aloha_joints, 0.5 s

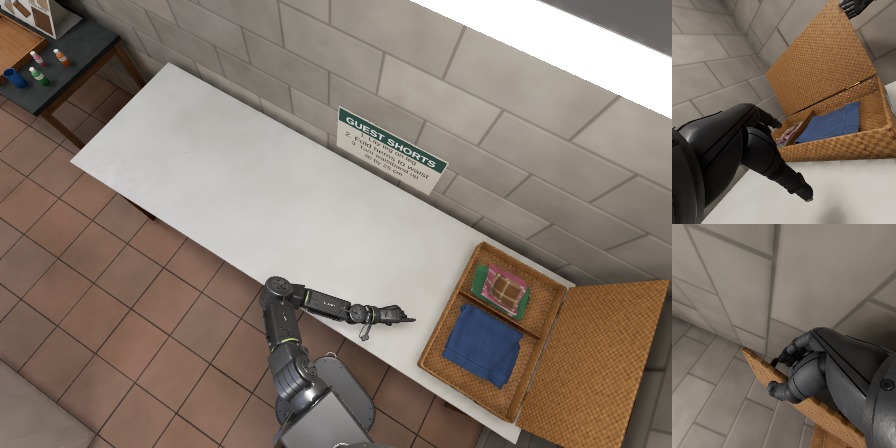R joints 36 81 -62 85 90 42 101, 575 -501 407, 73 57 38, 63 -77 -6, 31, tips 13 21 104, 17 62 105, 3 65 105, -10 64 102, -23 66 92. L joints 26 58 -66 114 -38 -14 98, 463 110 173, 39 -45 -80, -69 43 -58, 60, tips 13 11 103, 13 -88 104, 6 -37 63, -8 -34 55, -18 -33 50. Torso joints 860. Base. Camera 165 198 1583, 24 25 -94, 76 -64 3
[0.448, 1.010, -1.154, 1.993, -0.659, -0.246, 1.711, 0.75, 0.013, 0.011, 0.103, 0.013, -0.088, 0.104, 0.006, -0.037, 0.063, -0.008, -0.034, 0.055, -0.018, -0.033, 0.050, 0.624, 1.406, -1.080, 1.483, 1.578, 0.737, 1.754, 0.38, 0.013, 0.021, 0.104, 0.017, 0.062, 0.105, 0.003, 0.065, 0.105, -0.010, 0.064, 0.102, -0.023, 0.066, 0.092, 0.860, 0.000, 0.000, 0.000]

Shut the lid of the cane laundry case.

[0.448, 1.011, -1.154, 1.994, -0.659, -0.246, 1.711, 0.74, 0.012, 0.010, 0.104, 0.013, -0.089, 0.104, 0.006, -0.037, 0.062, -0.008, -0.034, 0.055, -0.018, -0.033, 0.050, 0.651, 1.357, -1.063, 1.450, 1.573, 0.693, 1.732, 0.39, 0.012, 0.018, 0.104, 0.017, 0.061, 0.106, 0.003, 0.061, 0.106, -0.010, 0.062, 0.102, -0.023, 0.064, 0.092, 0.860, 0.000, 0.000, 0.000]
